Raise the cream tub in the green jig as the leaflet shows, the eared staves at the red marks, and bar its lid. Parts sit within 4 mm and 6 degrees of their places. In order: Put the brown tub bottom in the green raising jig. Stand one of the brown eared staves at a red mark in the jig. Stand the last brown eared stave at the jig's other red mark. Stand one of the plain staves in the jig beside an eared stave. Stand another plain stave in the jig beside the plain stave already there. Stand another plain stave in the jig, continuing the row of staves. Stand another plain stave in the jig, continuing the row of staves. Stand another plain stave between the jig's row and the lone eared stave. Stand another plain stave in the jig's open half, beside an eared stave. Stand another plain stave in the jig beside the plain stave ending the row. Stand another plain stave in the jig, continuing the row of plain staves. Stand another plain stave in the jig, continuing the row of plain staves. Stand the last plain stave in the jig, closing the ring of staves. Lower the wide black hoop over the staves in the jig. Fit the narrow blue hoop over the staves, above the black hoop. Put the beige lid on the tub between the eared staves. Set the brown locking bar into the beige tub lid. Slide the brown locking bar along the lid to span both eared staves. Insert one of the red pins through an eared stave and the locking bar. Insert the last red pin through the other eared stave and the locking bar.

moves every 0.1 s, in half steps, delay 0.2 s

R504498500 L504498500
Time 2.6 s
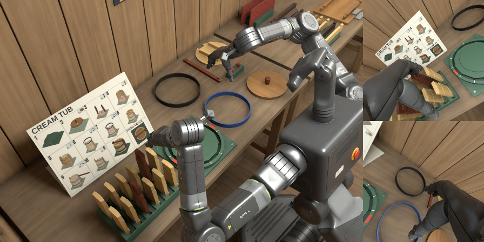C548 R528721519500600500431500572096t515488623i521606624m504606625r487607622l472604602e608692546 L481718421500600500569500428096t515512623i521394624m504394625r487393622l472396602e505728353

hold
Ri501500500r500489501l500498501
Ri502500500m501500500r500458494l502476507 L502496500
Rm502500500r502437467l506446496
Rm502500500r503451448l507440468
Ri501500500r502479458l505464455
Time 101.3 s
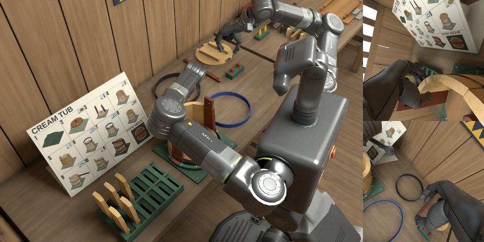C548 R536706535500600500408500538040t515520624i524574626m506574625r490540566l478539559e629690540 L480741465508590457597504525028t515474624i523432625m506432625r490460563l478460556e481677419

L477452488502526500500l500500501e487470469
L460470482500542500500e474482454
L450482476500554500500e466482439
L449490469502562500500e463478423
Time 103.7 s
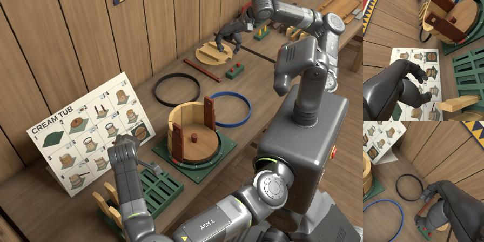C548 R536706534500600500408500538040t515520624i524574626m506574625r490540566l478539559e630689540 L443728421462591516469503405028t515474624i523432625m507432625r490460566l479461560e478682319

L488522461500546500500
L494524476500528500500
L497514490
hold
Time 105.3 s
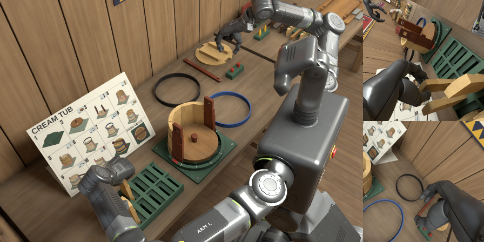C548 R536706534500600500408500538040t515520624i524574626m506574625r490540566l478539559e630689539 L439741411472592529432503427017t515470624i524438625m507438625r490460566l479461560e477688319

Lt501495499i499503499m499503499
Lt502486495i498507497m499507497r500500497l500500498
L500492500t502481493i498509497m499509496l501500497
L502472500t502484494i499508497m500507496r500500497
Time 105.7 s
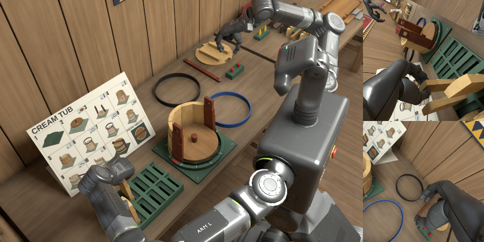C548 R536706534500600500408500538040t515520624i524574626m506574625r490540566l478539559e630689539 L439741411472592529432503427012t515467625i524440625m506441625r490460566l479461560e477688319

L502450500t501485495m500508497r500500497l501499497
L506442501i499509497r500500497
L519446506498502500500t501486495i498508498r500500497l500500498
L546454518498506500500t501486496i498507498m499507497r500500497l500500498
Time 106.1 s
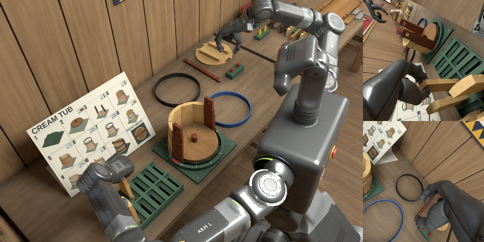C548 R536706534500600500408500538040t515520624i524574626m506574625r490540566l478539559e630689539 L439737411472592529432503427009t515466624i524441625m506442625r490460562l479461556e477687319

L575460529500510500500t501488496l500500498
L604468541502516500500t500489497i499506498m500506497r500499497l500499498e504486500
L619476549502518498500t500490497m500505498l500499498e499482506
L626482557500518498500t500491497i500505498e490478519
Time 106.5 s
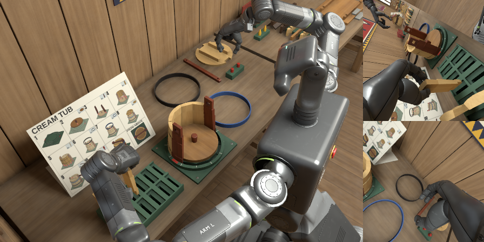C548 R536706534500600500408500538040t515520624i524574626m506574625r490540566l478539559e630689539 L447728414473592529430502429010t515466624i523441625m506442625r490460559l479460553e478685318

L624486561500518498500r499499499l500499499e483476530
L620492565502520498500i499504499m500504498
L617496568502520498500i499504499m500505498r500498499
L613500576502520498500t501490497e463470576
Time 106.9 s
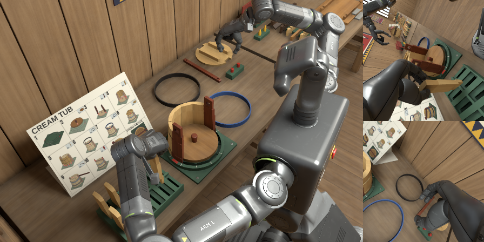C548 R536705534500600500408500538040t515520624i524574626m506574625r490540566l478539559e630689540 L470724424477592532422503438010t515467624i524442625m506442625r490459557l478459551e476681321

L608504581502518498500i499505498e463464596
L603508589502518498500e464458614
L595512594502518498500e467466625
L590514600502520498500e475470639
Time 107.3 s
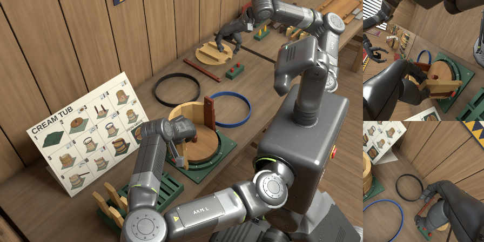C548 R536706534500600500408500538040t515520624i524574626m506574625r490540566l478539559e630689540 L492724439482592535415503448010t515466624i524441625m507441625r490457556l478458551e470675335

L584518607502520498500e484480652
L580522609502518500500t501489497m499506497e494492653
L574522606502518500500e503502644
L563520593504516498500e511512625
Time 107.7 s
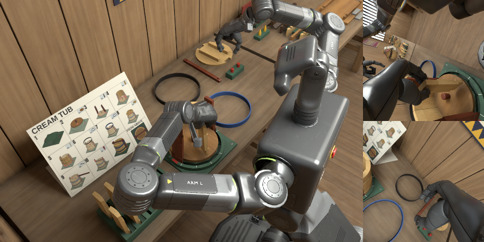C548 R536706534500600500408500538040t515520624i524574626m506574625r490540566l478539559e630689540 L510727458488592537409504459010t515466624i523441625m507441625r490457556l478458551e465669362

L545514570504512498500
L524508538
hold
Lt500489497
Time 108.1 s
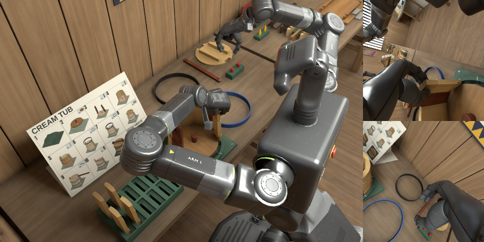C548 R537706535500600500408500538040t515520624i524574626m506574625r490540566l478539559e629690540 L523731476493592539405505469010t515466624i523441625m506442625r490457556l478458551e466670386

hold
hold
L496504500500502500500
L488512503500504502500
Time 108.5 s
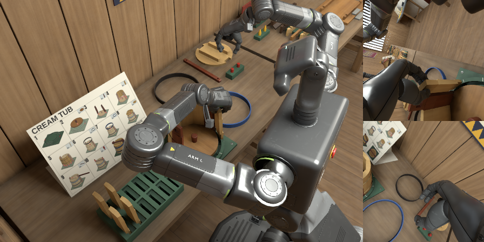C548 R536706534500600500407500538040t515520624i524574626m506574625r490540566l478539559e629689540 L524732478493592540405506470010t514466624i523441625m506442625r490457556l478458551e467670388

L488522503
L492526501t500490497
L498520498
L500510498
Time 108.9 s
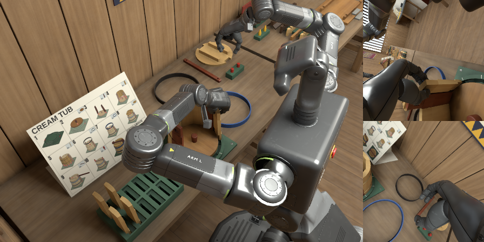C548 R537706535500600500408500538040t515520624i524574626m506574625r490540566l478539559e629690540 L522734478493592540404505471010t514466624i523441625m506442625r490457556l478458551e466673388

hold
hold
hold
L500510498500498500500
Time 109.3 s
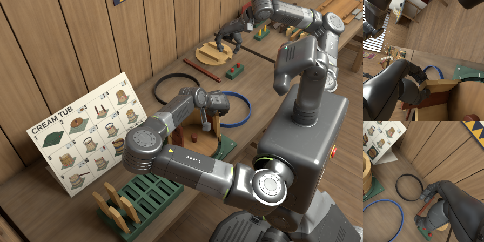C548 R536706535500600500408500538040t515520624i524574626m506574625r490540566l478539559e629690540 L522737479493592540404505471010t514466624i523441625m506442625r490457556l478458551e466675389

L500522498t500493498i500503499m500504498
L500520498502498502500t500498500i500501500m500501500
L500508498t500501500i500499500m500499500
Lt500501500i500499500m500499500
Lt500501500i500498500m500498500
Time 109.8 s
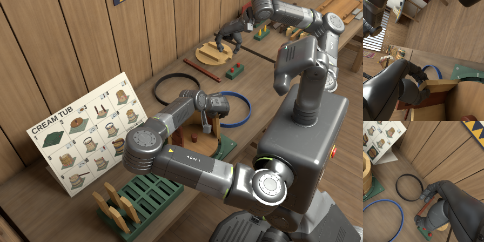C548 R536706535500600500408500538040t515520624i524574626m506574625r490540566l478539559e629690540 L522740479492591540405505471011t514467624i524441625m506441625r490457556l478458551e466676389

Lt500502500i500497500m500498500
Lt500505500i500494500m500494500r500501501l500501501
Lt501506500i500493500m500493500r500501502
Lr500502506l501502505
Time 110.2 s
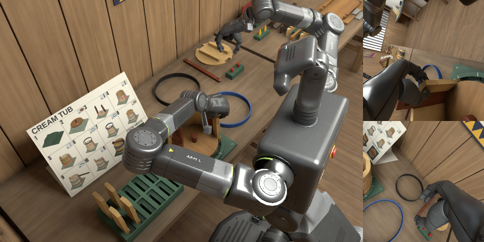C548 R536706535500600500408500538040t515520624i524574626m506574625r490540566l478539559e629690540 L522740479492591540405504470016t514469624i524438625m506438625r490457556l478458551e466675389

Lm500497500r500501504l501501504
Lr500503504
Lr500502503l500501503
L500494496r500501503
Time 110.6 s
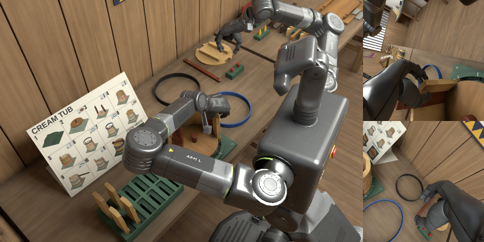C548 R536706535500600500408500538040t515520624i524574626m506574625r490540566l478539559e629690540 L522740479492591540405504470028t515474624i524432625m506432625r490459561l479460555e466675389

L500470496e506478497
L497446494498498500500r500499501l500500502
L486438481496496498500r500499501
L470448461494494497500
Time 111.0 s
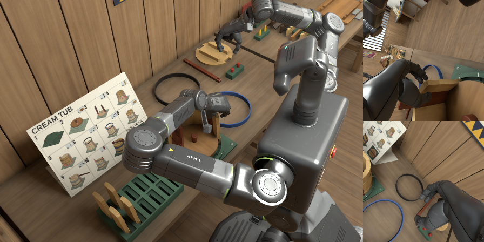C548 R536706535500600500408500538040t515520624i524574626m506574625r490540566l478539559e629690540 L522737478492591540405504470028t515475624i524432625m506432625r491461564l479461558e466674389

L445462431489490495500r499500501e486496417
L426474410488486495500e488496395
L414484395486484495500r500500501e493502380
L410490392486482495500e499514378
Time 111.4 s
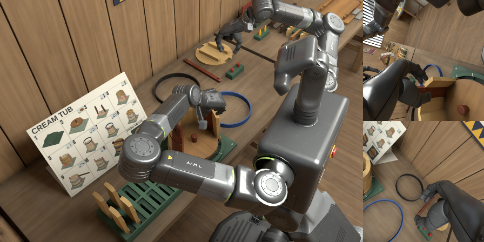C548 R537706535500600500408500538040t515520624i524574626m506574625r490540566l478539559e629689540 L515728470492593535406505465028t515475624i524432625m506432625r490460565l478461559e465671380

L412494394488482495500e507518379
L412494394488482495500e515520380
L410496394488482495500e522522390
L408496392487482493500e527528397
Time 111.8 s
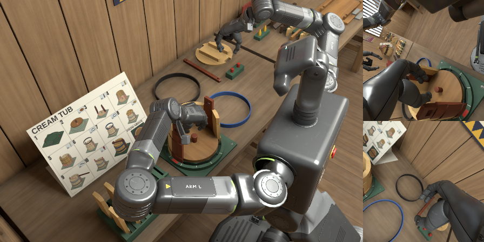C548 R536706534500600500407500538040t515520624i524574626m506574625r490540566l478539559e630689540 L498727450491596527411505454028t515475624i524432625m506432625r490460566l478461560e464673356

L408496392487482493500e531526405
L408498392489482493500e536524410
L406500394489482495500e535524424
L406500394487482493500e532524437
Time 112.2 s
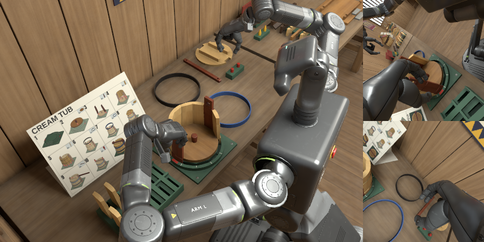C548 R536706534500600500408500538040t515520624i524574626m506574625r490540566l478539559e630689539 L481726429493598519418505444028t515475624i524432625m506432625r490460566l478461560e469678335

L406500394487484493500e529520449
L408502396487484491500e525512462
L408506396487482491500
L410510400487482491500
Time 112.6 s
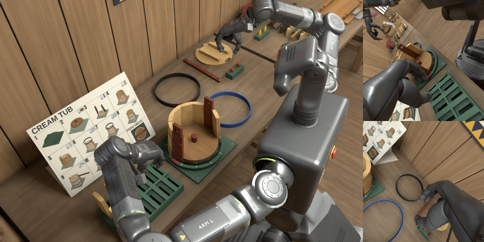C548 R536706534500600500408500538040t515520624i524574626m506574625r490540566l478539559e630689540 L463726409496599512425505434028t515475624i524432625m506432625r490460566l478461560e476682322

L426526418487486491500
L447534443491492493500
L471528471494496497500
L489512489
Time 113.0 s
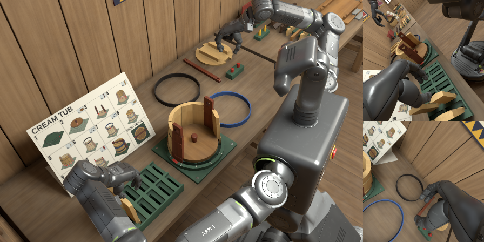C548 R536706534500600500408500538040t515520624i524574626m506574625r490540566l478539559e630689540 L448729391502600505432505427028t515475624i524432625m506432625r490460566l478461560e479685317

hold
hold
hold
L500500500
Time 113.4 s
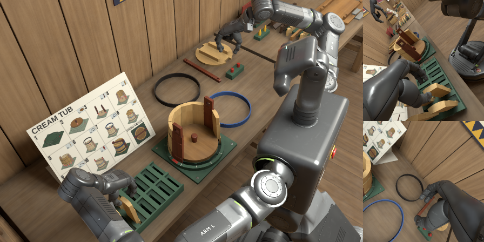C548 R536706534500600500408500538040t515520624i524574626m506574625r490540566l478539559e630689540 L446732388503600503433504426028t515475624i524432625m506432625r490460566l478461560e479686317

hold
L500500502
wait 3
L500516502
L500534504
L500544502
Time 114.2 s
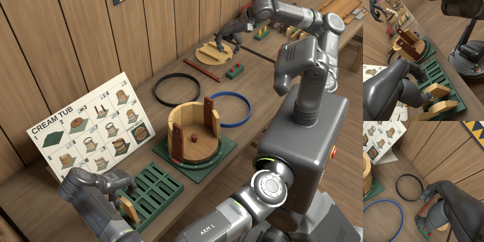C548 R536706534500600500408500538040t515520624i524574626m506574625r490540566l478539559e630689540 L446732389502600503433504426028t515475624i524432625m506432625r490460566l478461560e478686317

L500540500t500497500i500502500m500503500
L500526500t500495500i500508500m500505500
Lt500495500i500510500m500505500
Lt500495500i500505500m500505500
